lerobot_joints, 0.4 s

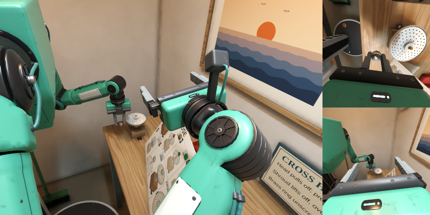R joints 0 49 24 128 135 -74 124, 386 -273 1395, 9 99 -7, 98 -8 17, 110. L joints 2 21 -32 127 20 -115 -54, 357 151 992, 1 0 -100, 99 -12 1, 29. Torso joints 877. Base. Camera 204 -585 1571, 39 74 -55, 90 -43 5
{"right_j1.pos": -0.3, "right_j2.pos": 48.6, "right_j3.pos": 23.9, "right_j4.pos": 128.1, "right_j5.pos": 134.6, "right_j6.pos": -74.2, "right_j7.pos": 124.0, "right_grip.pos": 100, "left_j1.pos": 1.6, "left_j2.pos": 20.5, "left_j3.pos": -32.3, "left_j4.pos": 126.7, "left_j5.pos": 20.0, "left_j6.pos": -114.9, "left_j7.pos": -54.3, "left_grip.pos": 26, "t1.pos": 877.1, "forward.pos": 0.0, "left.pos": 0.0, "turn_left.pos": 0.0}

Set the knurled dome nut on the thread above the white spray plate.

{"right_j1.pos": -0.5, "right_j2.pos": 48.5, "right_j3.pos": 24.2, "right_j4.pos": 128.2, "right_j5.pos": 134.6, "right_j6.pos": -74.3, "right_j7.pos": 123.9, "right_grip.pos": 100, "left_j1.pos": 11.8, "left_j2.pos": 25.1, "left_j3.pos": -34.2, "left_j4.pos": 123.2, "left_j5.pos": 30.0, "left_j6.pos": -115.4, "left_j7.pos": -33.3, "left_grip.pos": 18, "t1.pos": 877.9, "forward.pos": 0.1, "left.pos": -0.1, "turn_left.pos": 0.0}
